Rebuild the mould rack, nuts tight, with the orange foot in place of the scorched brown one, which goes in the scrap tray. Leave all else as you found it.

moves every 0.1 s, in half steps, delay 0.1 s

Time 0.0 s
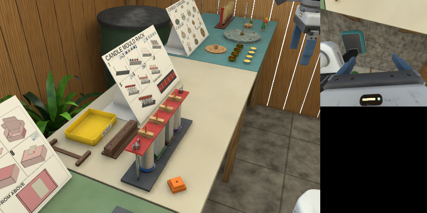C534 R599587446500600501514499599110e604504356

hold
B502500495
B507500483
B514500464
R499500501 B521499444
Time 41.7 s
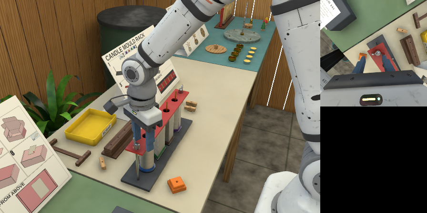C534 R483637401500600499438501578049e541513370

R499498439500506500500
R540498462500506500500
R561500493500504500500
R558500528500506500500
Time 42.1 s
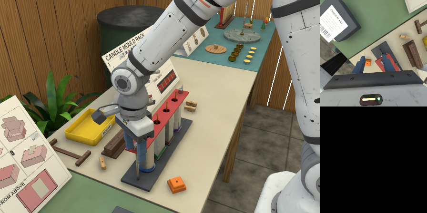C534 R486637392500600500441500581049e546510365

R536500554498506499500
R497500555498506499500
R460500540500506500500
R438500504503506499500
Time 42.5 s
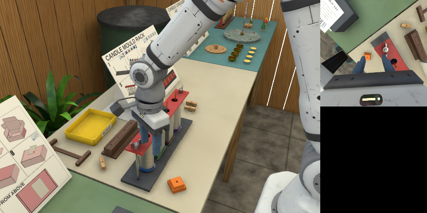C534 R490636401500600499445501583048e545512370

R435498473503506499500
R461498449502506501500
R499500441499506502500
R540500460499506502500
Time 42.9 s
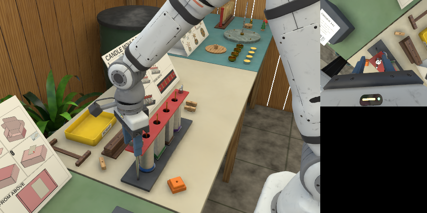C534 R480636394500600500449500586050e541512367

R561498489498506499500
R557498524498506499500
R538500550498506499500
R498500556500506500500
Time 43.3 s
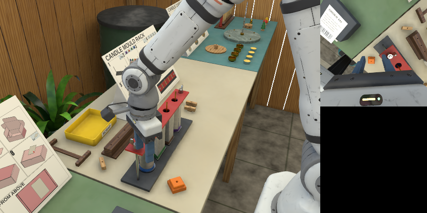C534 R490636395499600500452500588049e548510367

R461500542501506498500
R440500510501506498500
R436500476500506500500
R460500451502506501500
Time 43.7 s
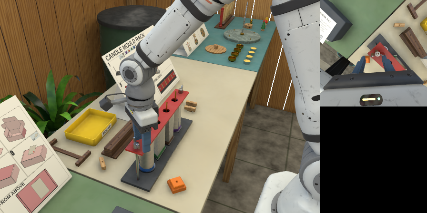C534 R482636400500600499456501590049e541513370

R496498442502506501500
R537498459500504500500
R561498484498504499500
R561500521498506499500
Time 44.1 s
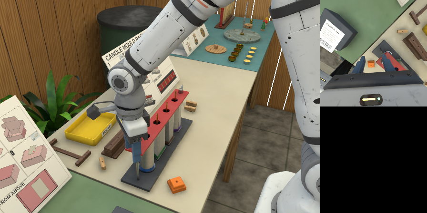C534 R484636391500600500460500592049e545511365

R541500547500506500500
R498500551500506500500
R464500539500506500500
R463502532
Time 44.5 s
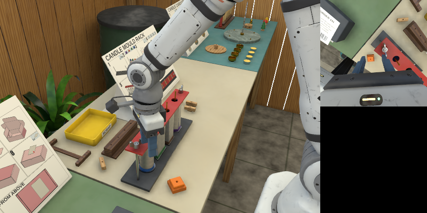C534 R489636399500600500464500593048e545511369

R480504526
R484506513
R477510497
R481508494
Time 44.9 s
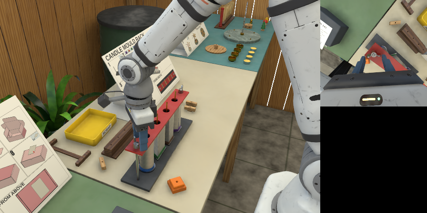C534 R483637403500600500465500594049e541514372

hold
hold
hold
hold
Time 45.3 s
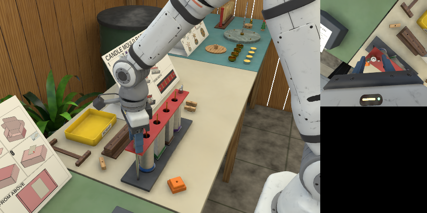C534 R482638403500600500465500594049e540514372

R500500500500496500500
R500502500500494500460
R500502500500496500460
R500502500500498500460
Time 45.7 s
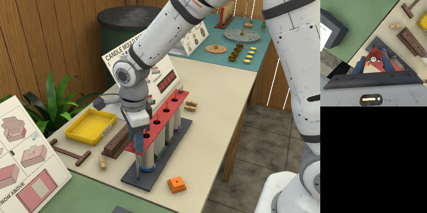C534 R481638403500600500462500593047e540514372

R500500500500500500460
R500500500500500500490
R500500500500500500490
R500500500500500500490
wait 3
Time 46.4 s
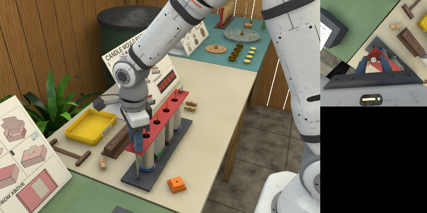C534 R481638403500600500462500592039e540514372

hold
R500486500
R500472500
R503468499
R502474501
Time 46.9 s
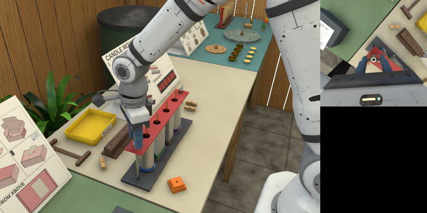C534 R482634403500600500462500592039e543513370

R500484500
hold
hold
hold
R506480516500502500500
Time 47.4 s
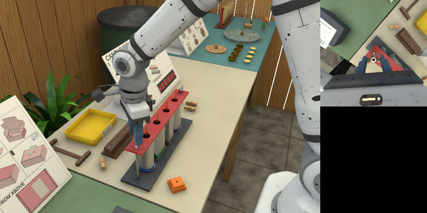C534 R482632403500600500462500592039e544512370

R517462533500506500500
R536466560500514500500
R550482584500518500500
R554492594500520500500
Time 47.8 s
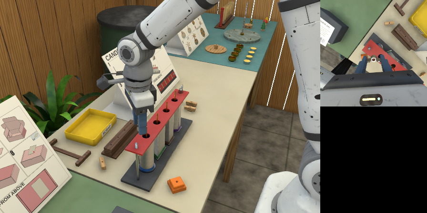C534 R487626412500600500469500595039e549510373

R555496597501522498500
R557498597501522498500
R557500597501522498500
R556500599502522501500
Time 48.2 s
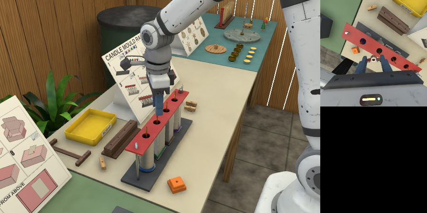C534 R499625433500600499484501599039e553512381

R555500597502520501500
R555500597501520498500
R555500597501522498500
R555504597503522499500
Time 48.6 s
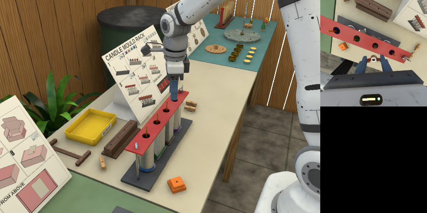C534 R510625452500600499498501600039e555515389

R557510597502522501500
R555516597500522500500
R553520596501520498500
R552528593501520498500
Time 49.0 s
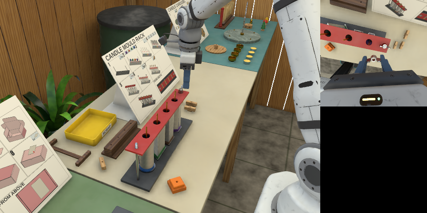C534 R524627476500600499517501599039e558523405

R553536591502520501500
R551550586502520501500
R547560580503518499500
R539572573501516498500
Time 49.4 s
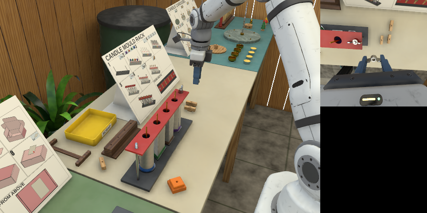C534 R536636495500600499531501595039e561534420

R535584562500514500500
R528596548502510501500
R520602536502508501500
R510602522
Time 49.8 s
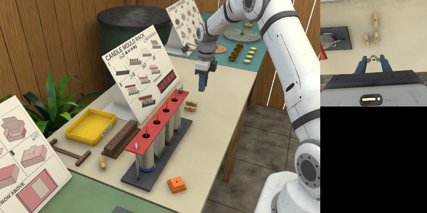C534 R543655507500600499540501592039e562550432

R505598513
R503574503
R500546500
R498522499
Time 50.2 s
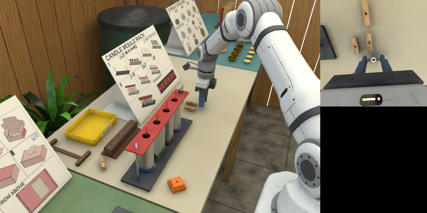C534 R544674510500600499541501591039e562560438

hold
R498504499500502500500
hold
R500504500500500500500
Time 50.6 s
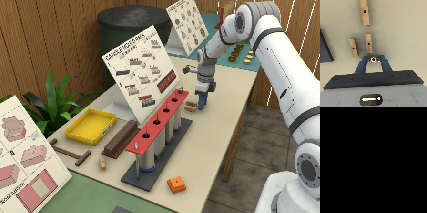C534 R544675510500600500542500591039e562561438

R500504500500500500514
R500504500500500500510
hold
hold
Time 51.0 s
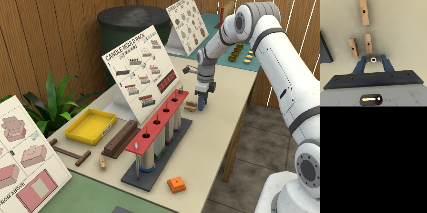C534 R544675510500600500542500591050e562561438

R499498497
hold
hold
hold
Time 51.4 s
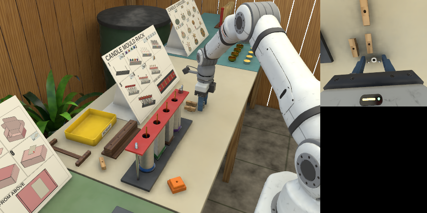C534 R544675510500600500542500591049e562561438

R500466500
R497430497
R491404490
R485396483
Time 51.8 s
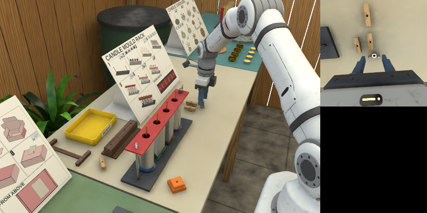C534 R543663509500600500542500591049e562553434

R476396475
R467400465
R458408454
R451418447
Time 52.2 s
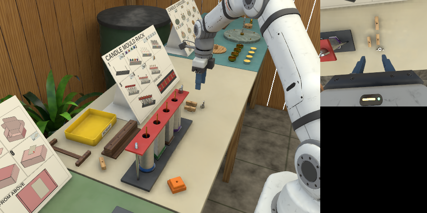C534 R536641502500600500542500591049e560538423

R442430437
R437442433
R437460433
R443480439
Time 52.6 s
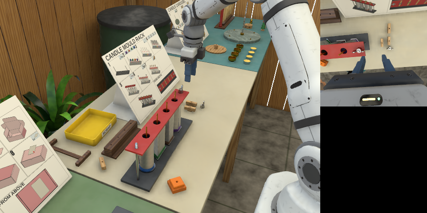C534 R523628487500600500542500591049e556528411

R461506458
R480526476
R492522492
R499508497
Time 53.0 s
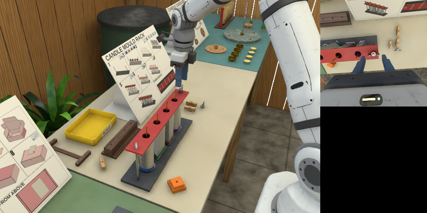C534 R517631481500600500542500591049e553527409

hold
R500500500
hold
hold
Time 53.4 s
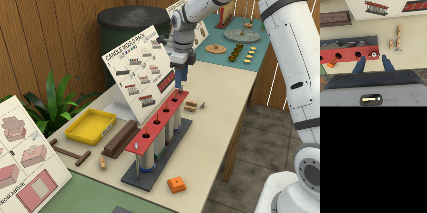C534 R517631481500600500542500591049e553527409

R502516501
R502530501
R499536502
R499530502
